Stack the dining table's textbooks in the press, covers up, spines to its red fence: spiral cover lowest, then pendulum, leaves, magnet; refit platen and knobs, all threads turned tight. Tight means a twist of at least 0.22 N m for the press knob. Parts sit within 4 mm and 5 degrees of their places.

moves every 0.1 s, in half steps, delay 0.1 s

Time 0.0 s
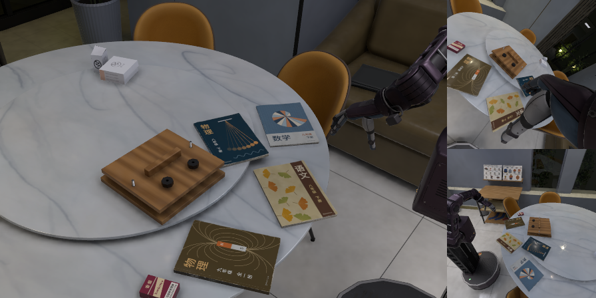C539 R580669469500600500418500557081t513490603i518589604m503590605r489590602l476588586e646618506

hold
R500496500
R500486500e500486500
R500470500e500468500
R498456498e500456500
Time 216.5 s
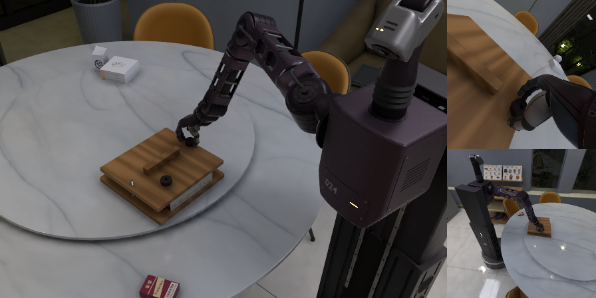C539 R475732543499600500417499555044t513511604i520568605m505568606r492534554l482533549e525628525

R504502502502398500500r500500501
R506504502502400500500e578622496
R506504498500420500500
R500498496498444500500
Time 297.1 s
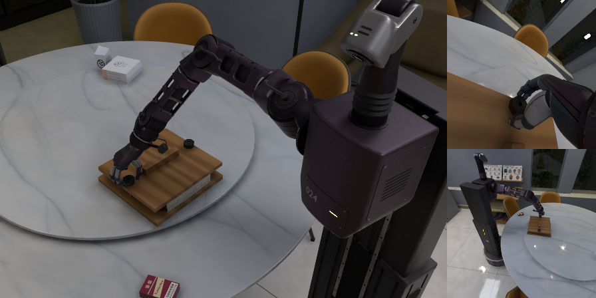C539 R434732497500600501413500452034t512516605i520562606m505563605r492534555l482533550e497637510

Rt501509498i499496499m500497499
R502500498500502500500t503524492i498490496m500491495r500500498l500501498
R502500498500504500500t505537483i498483493m499484492l501500498
R500498496500518500500t505537483i498481493m499483492r500500498l501500498
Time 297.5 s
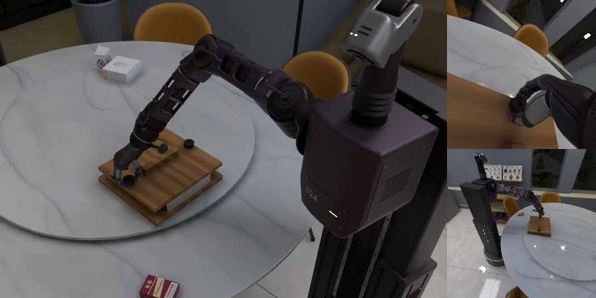C539 R435732497500600501412500452027t512520604i520559605m505559605r492534554l482533549e497637510

R500496496500538500500t506537482i497478493m499481492r500500498l501500498
R500498496500558500500r500500498
R500498496500572500500r500500498l500500498
R500498498500582502500r500500498l500500498
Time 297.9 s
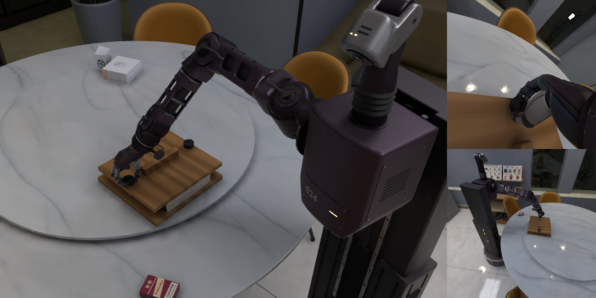C539 R434732497500600500402501481026t512521604i519560605m504559605r492534552l483533546e498637511

R500498498500596502500
R500498498500608500500r500500498l500501498
R500498498500614500500
R500498498502614500500
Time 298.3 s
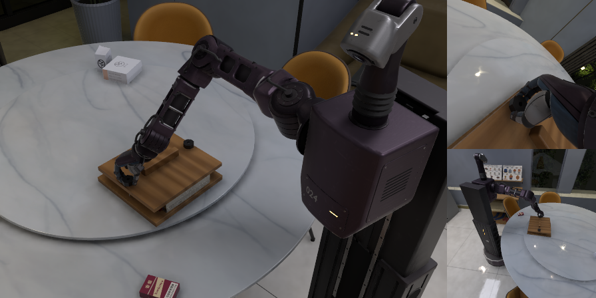C539 R434732497500600499418500558026t513520604i519559605m504558605r492534549l482534544e494639508

R500498500502614500500t504537482r500501498l500501499e445520454
R500498500502616500500
R500498500502614500500
R502498500500614500500
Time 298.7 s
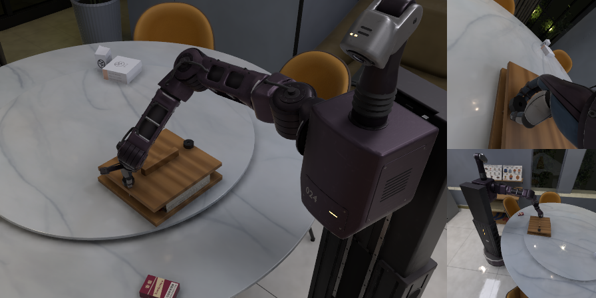C539 R434732497500600500476500597026t512520604i519559605m504558605r492535548l482535543e485642500

R502498502500614500500t504537483i499479493m501483493r500501499e451522435
R502498502500606498500
R502498500502582500500e464514442
R502498500502554500500t506534485i497482494m500484493
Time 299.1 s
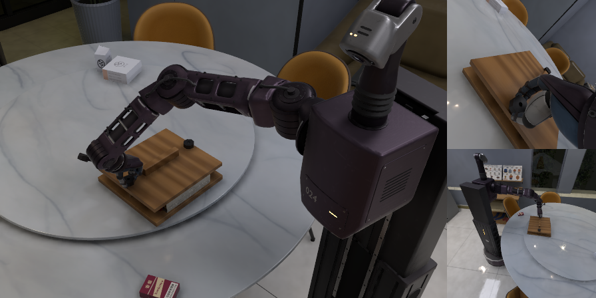C539 R434733497500600500551500586026t510520604i521558605m505558605r492536547l482535543e476647488

R500498500500526502500t506532487i496483494m499485494e484504475
R502498500t507530488i496484495m499485494
Rt507530489
Rt507530489
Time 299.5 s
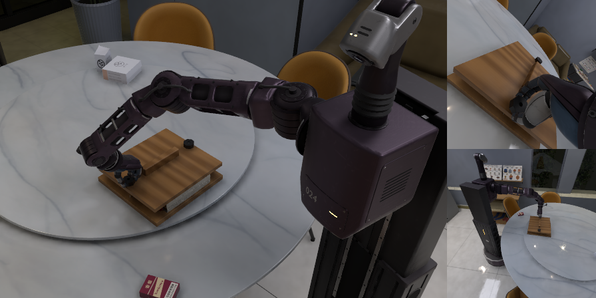C539 R434732497500600500565500576026t510520604i520558605m505559605r492536547l482535543e473647482

R502498500t506527491i498485495m500487495
Rt503513497i499493498m500494498
Rt499500500i500501500m500501500
R502498500500486500500t500498500i500503500m500503500
R502498498500468500500t500496499i500504500m500504500
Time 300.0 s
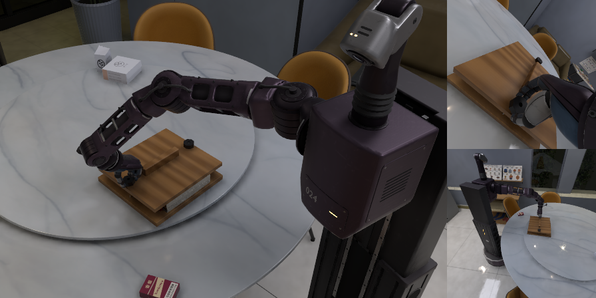C539 R434732497500600500564500577030t510518604i520560605m505560605r492536547l482535543e473647483

R502498500502438500500t501490499i500510500m500510500r500499502l500499502
R502498500502410500500t502492500i500507500r500498505l500498505
R504500498500394500500t502496501i500504500m500504500r500499504l500499503
R504500498498388498500m500499500
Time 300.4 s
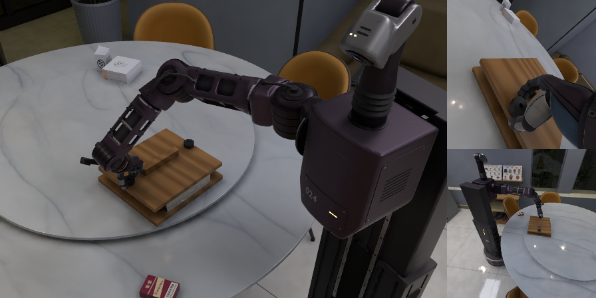C539 R434732497500600501519499598047t511509604i520568605m505569605r492534550l482533546e476644489

R502498498498386500500t501502500i500499500r500500502l500500501
R502498498500386500500
R502498498500386502500
R502498500500384500500r500500503l501500503
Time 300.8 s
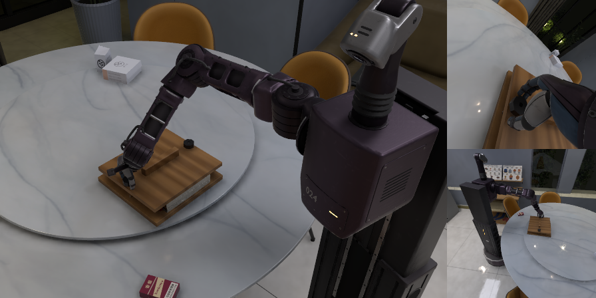C539 R434732497501600501441500581044t512511604i520568605m505568605r492534553l482533547e487640502

R502498502500386500500
R502500502500386500500
R502500502498400500500
R500498500498418500500
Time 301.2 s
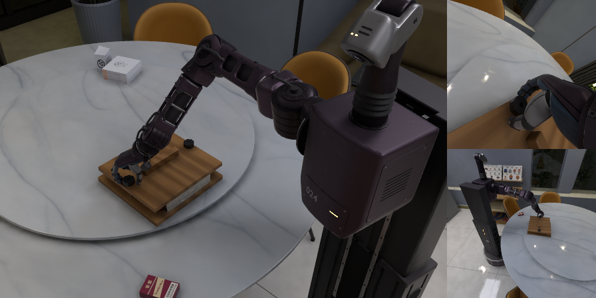C539 R435733497501600501401500513044t512511604i520568605m505568605r492534555l482533550e498638510

R498496500500430502500
R498496500500436502500
R500498500500444500500
R502500500500458498500
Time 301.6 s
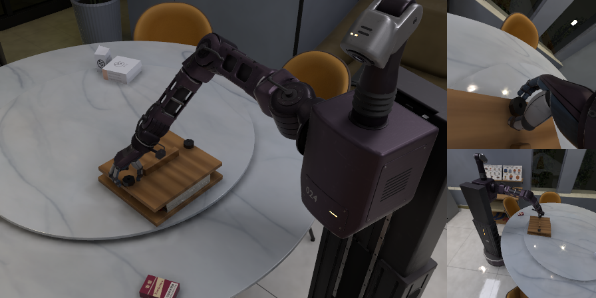C539 R434732497499600501407500464044t512511604i520568605m505568605r492534555l482533550e498637511

R500498498
hold
R502498498500500500500
hold
Rt500504500i500495500m500495500
Rt500512500i500488500m500488500
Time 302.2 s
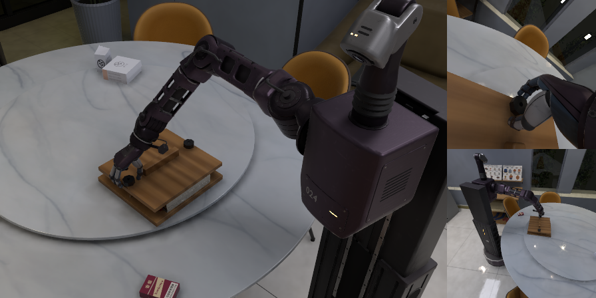C539 R435733497500600501413500451044t512511604i520568605m505568605r492534555l482533550e497638510

R500498498i500488500m500488500
R500498498500502500500t500502500i500499499m500499499
Rt501514496i499494498m500495497r500500499l500500499
Rt503530489i498487496m500488494r500500497l500500498
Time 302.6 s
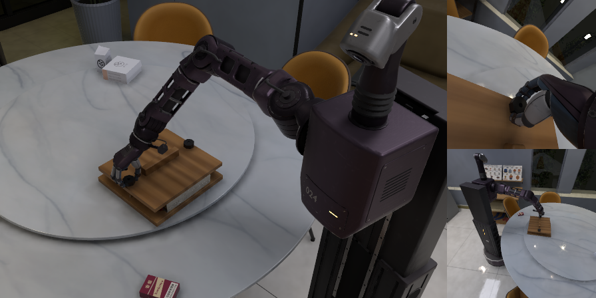C539 R434732497500600500412500452030t512517605i520560606m505560606r492534555l482533550e497638510

R500498498500502500500t504536484i498482494m500483493
R500496498500516500500l500500498
R498496498500534500500t504537483i497479493m499479492r500500498l500500498
R500496498500552500500t505536483r500500498
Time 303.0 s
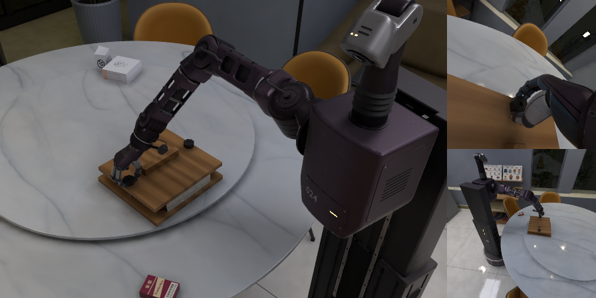C539 R435733497500600500410500456027t512521604i521559605m506560605r492534553l482533548e497637510

R502498498500562500500r500500498l501500498
R502498500500564500500t505537482r500500498
R502498500500576502500
R502498500502594500500r499500498l500500498
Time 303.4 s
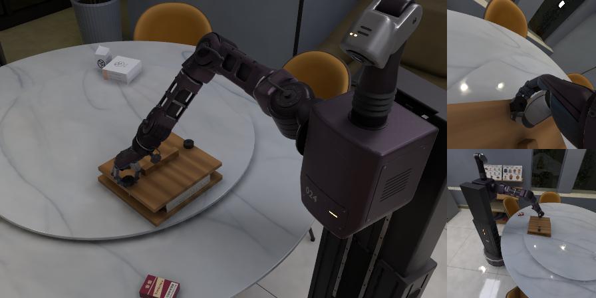C539 R434733497500600500400500495026t513521604i521559605m504560605r492534550l483533546e498637511

R502498500502608500500
R500498500500612500500
R500498500500614500500e447520458
R500498500502614500500r500501499l500501499
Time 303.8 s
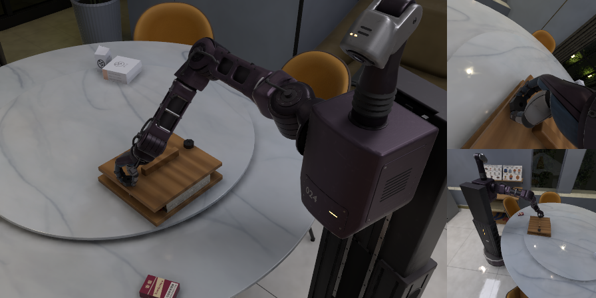C539 R434733497500600500422500563026t513520604i521559605m504559605r491534548l482533544e493639507

R502498500502614500500e440518442
R502498500502612500500
R500498500502612500500
R502498500502614500500e453526433
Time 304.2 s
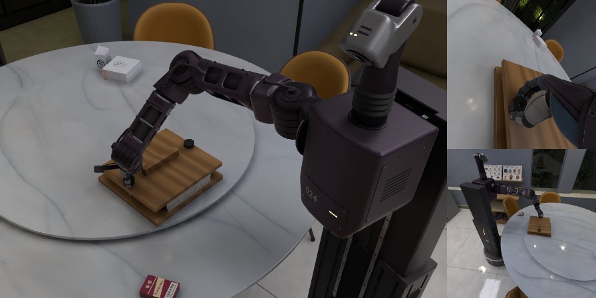C539 R434733497500600500492500600026t513520604i521558605m504559605r492534547l482534543e482643496

R502498500500598500500
R502498498500572500500e470516450
R502498498500544500500
hold
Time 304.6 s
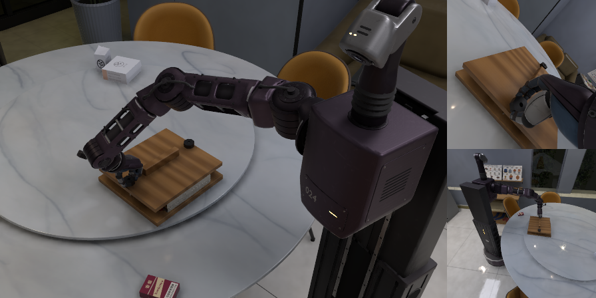C539 R434733497500600500558500581026t513520604i521558605m504559605r492535547l482534543e474648485

R502498498500504500500t504536483i497481494m500481492r500501500l500501500
hold
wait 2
Rt504535484r500501499
Rt501519495i498490498m500490497
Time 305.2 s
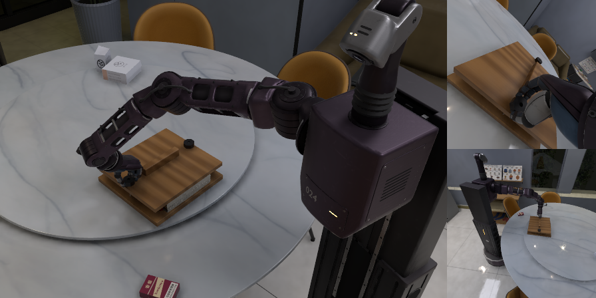C539 R434733497500600500565500576026t513520604i521559605m504559605r492536547l482535543e473648483

Rt499500500i500499500m500499500r500499500
R502498498500490500500t500498500i500502500m500502500r500499501
R502498498500472500500t500497500i500504500m500504500
R502498500500444500500t500490499i500509499m500509499r500500502l500500501e512474527
R502498502500414500500t500491500i499509500m501509500r500499503l501498504
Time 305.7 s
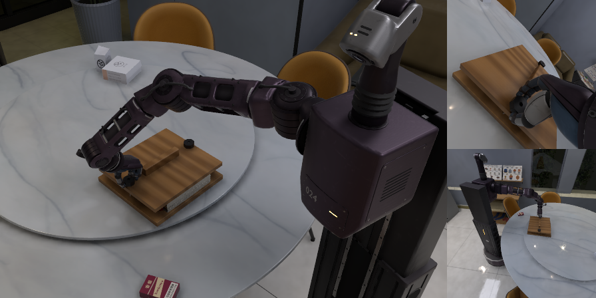C539 R434733497500600500554500584033t513517604i521563606m504563606r492535548l482535543e474647484

R504500500500396500500t500495500i499504500m501504500l500499503
R504500498500388500500m501499500r500499505l500498504
R502498498498386500500i500498500l500499503e561490570
R502498498498388500500t500501500r500500503
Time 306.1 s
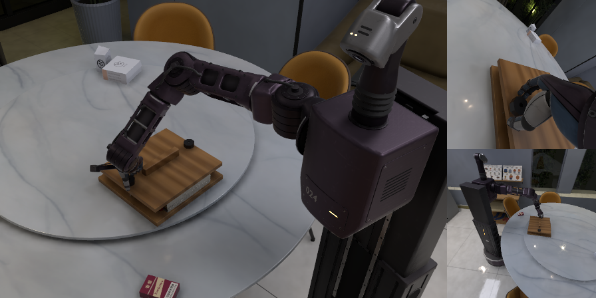C539 R434733497501600500472500596046t513510604i520568605m506568605r492534553l482533548e483641498

R502498500500386502500r500500502
R502498500500386502500l501500501
R502498500500386500500
R502498502500386500500l500500501
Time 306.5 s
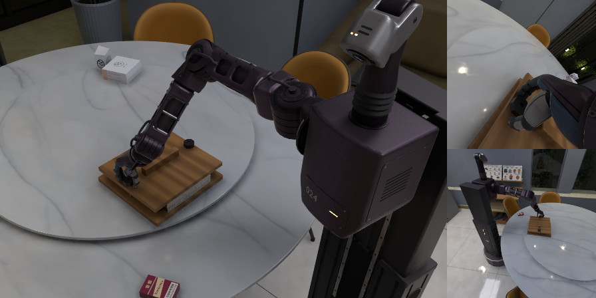C539 R434733497500600501416500554044t513511604i520568605m506568605r492534555l482533549e492639507

R500498502498392500500
R500498502498402500500
R500498502500410500500
R500498502500426500500
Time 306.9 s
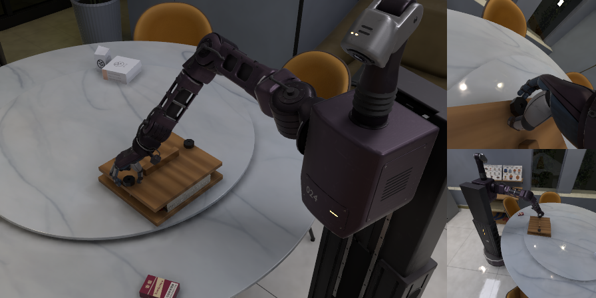C539 R435733497500600500402500482044t513511604i520568605m506568605r492534555l482533550e498637511

R500496500500448500500
R500496500500472500500
R500498500500490500500
hold
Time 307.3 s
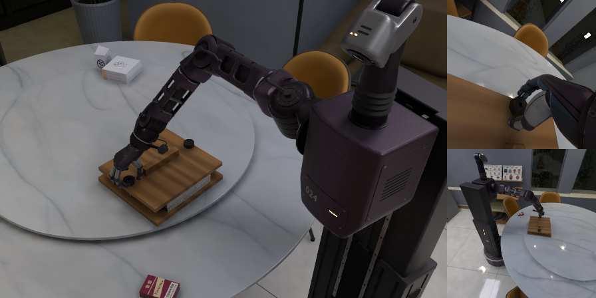C539 R435733497500600501413500452044t513511604i520568605m506568605r492534555l482533550e497638510

hold
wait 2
R500498496
R498498496
hold
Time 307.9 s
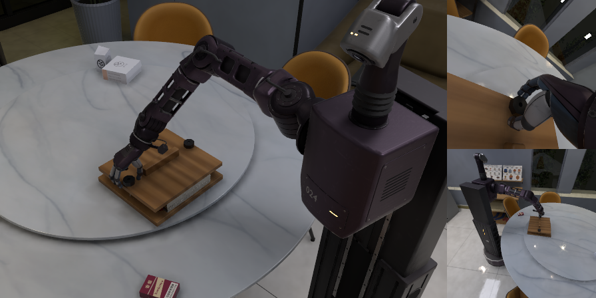C539 R434733497500600501413500451044t513511604i520568605m506568605r492534555l482533550e496638510

hold
hold
Rt500512500i500488500m500488500
hold
Rt500511500i500492500m500490500
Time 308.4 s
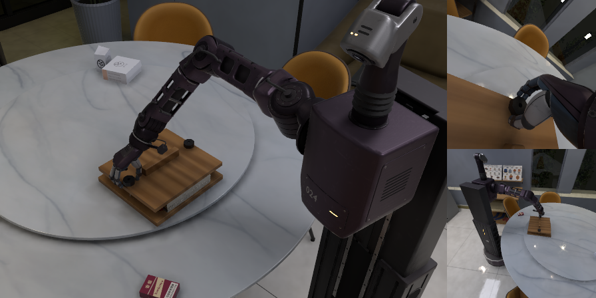C539 R434733497500600501413500451033t513516604i520562606m506562606r492534555l482533550e496638510

Rt501508498i499499499m500499498
R500498496500502500500t502524492i498491496m499492495r500500498l501500498
R500498496500504500500t504537484i498484494m499485492
R500496496500518500500i498483494r500500497
R500496496500538502500t506537483i498479493m499481492l500500498
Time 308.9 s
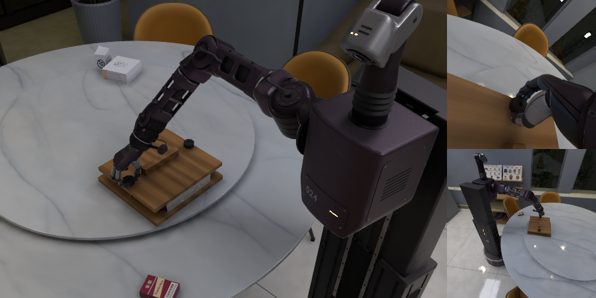C539 R434733497500600501412501453027t512520604i520559605m505559604r492534554l482533549e496638510

R500496496500564502500t506534485i497481494m499482493r500500498
R502496496500582500500t506531488i497483495m500484494r500500498l500500498
R502496498500596500500t506532487i497482495m501484494r500500498l501501498
R502498498500608500500t506536484i498480494m501482493r500500498
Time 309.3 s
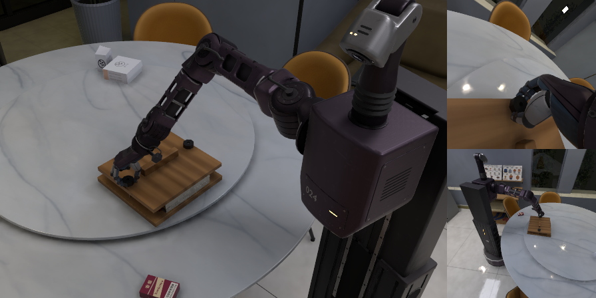C539 R434733497500600500400500491026t511520604i520559605m504559605r492533551l482533546e498637511

R502498498500612500500t506537483i498479493m500481492r500500498l500500498
R500498496500614500500r500501498l500500498
R500498496502614500500
R500498498502614500500t506536484i496481493m498482492l500501499
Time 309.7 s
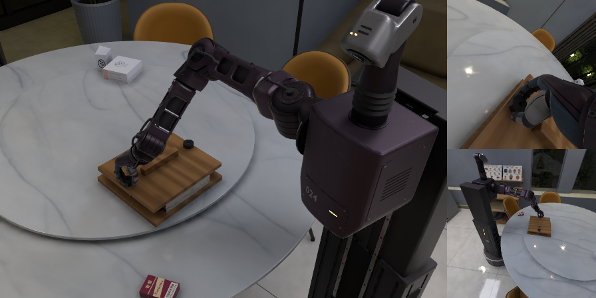C539 R434733497500600500423500564026t512520604i522558605m507559605r492534549l482533544e492640507

R500498498500616500500t506535485m498483493r499501499
R500498498500616500500e446522440
R502498500502616500500t506534485i497482494l500501500
R502498500502614500500e451522431
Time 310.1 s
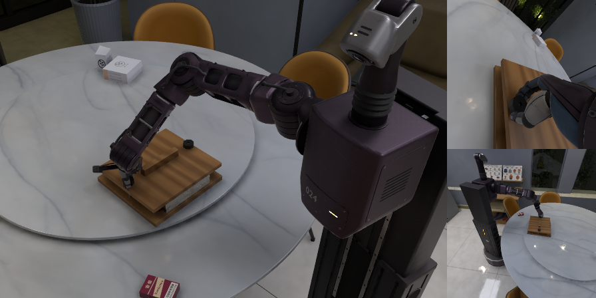C539 R434733497500600499494501600026t512520604i520558605m506558605r491535548l482534543e482644496

R502498500502596500500e459516435
R502498500502572500500r500501499e468512444
R500496500500542502500
hold
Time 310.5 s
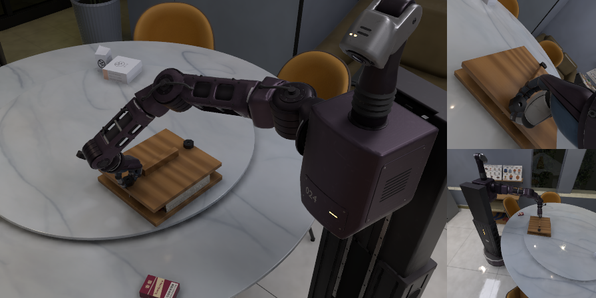C539 R434733497500600500562500579026t512519604i520558605m506558605r491536547l482535543e473648483

hold
R502498500502500500500t506533487i498483495m499485494
Rt503517496i499492498m500492498
R502496500500496500500t500499500i499500500m501500500
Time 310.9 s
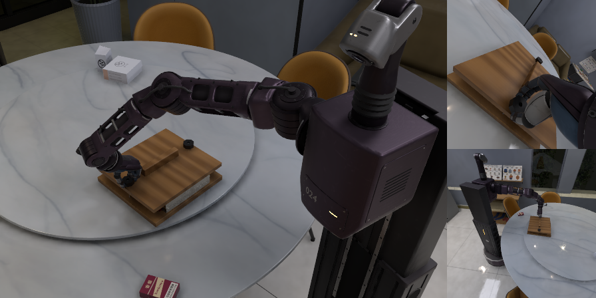C539 R434733497500600500565500576026t512519604i520558605m505558605r491536547l482535543e473648482

R502498500500480500500t500498500i499502500m500502500
R502498500500460500500t500496500i500504500m500504500
R502498500500428500500t500491500i500510500m500510500r500500501l500499502e515474535
R502498498500404500500t500491500i500508500m500510500r500499503l500498503
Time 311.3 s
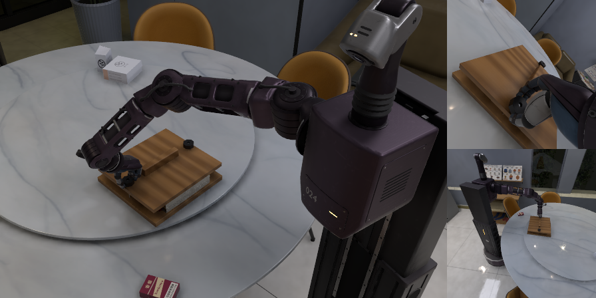C539 R434733497500600501554499584032t512516604i520561605m505561605r491536547l482535543e474647484

R504500498500390500500t501496500i500504500m500504500r500497504l500498505
R504500498498386500500t501500500r500499505l500500503e553488568
R502498498500386500500t501502500l500500503
R502498498500386500500r500500503
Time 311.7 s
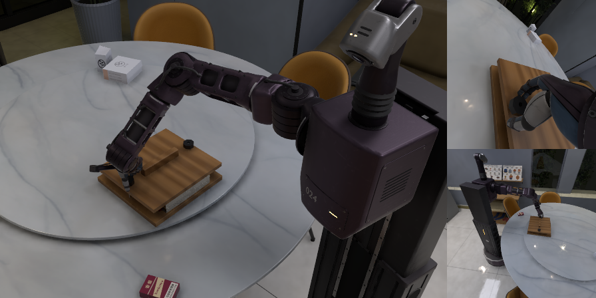C539 R434733497500600500472500596046t512509605i520568605m506568606r492534552l481533548e484641500

R502498498500386500500t500501500r500500502
R502498500498386500500r500500502l501500501
R502498500498386500500
R502498502500390502500
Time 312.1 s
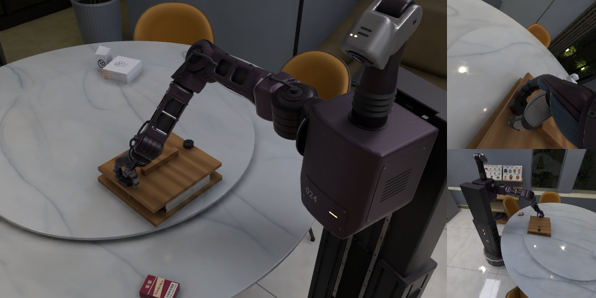C539 R434733497501600501416500554045t513511605i520568605m506568606r492534554l482533549e494639508

R502498502500404502500
R500498502500418500500
R498498502500428500500
R498498500498438500500
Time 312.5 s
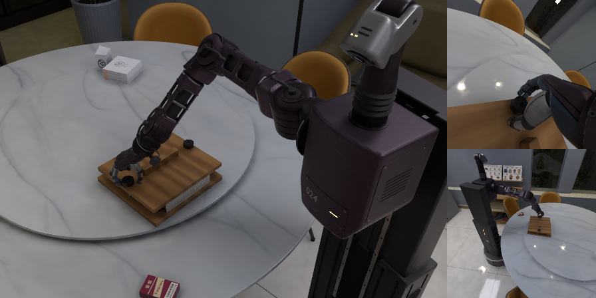C539 R434733497500600501401500487045t513511605i520568605m506568606r492534555l482533550e499638511

R500498500498448498500
R502498498500468498500
hold
hold
